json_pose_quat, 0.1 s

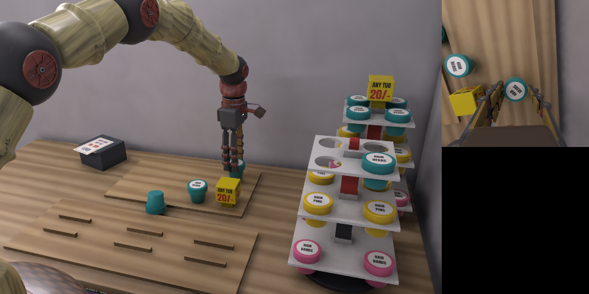R 798 -54 85, 1 0 -100, 100 4 1, 57. Base. Camera -122 -487 618, 80 42 -43, 45 -89 -4
{"arm": {"position": [0.798, -0.054, 0.085], "rotation": [0.002, 0.693, 0.721, 0.002], "gripper": 0.057}, "base": [0.000, 0.000, 0.000]}

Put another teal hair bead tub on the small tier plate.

{"arm": {"position": [0.792, -0.062, 0.129], "rotation": [0.002, 0.714, 0.700, 0.001], "gripper": 0.053}}
